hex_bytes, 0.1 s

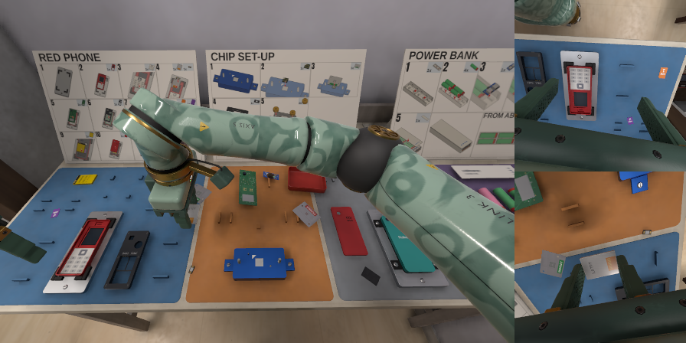R -140 365 223, -5 100 1, -1 1 -100, 45. L -409 327 132, 0 100 -1, -99 0 17, 110. Base. Head 0 48. Camera 448, 0 74 67, 100 0 0

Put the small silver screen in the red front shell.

8008008008008008009C98008008008008008000007E49027FF800800
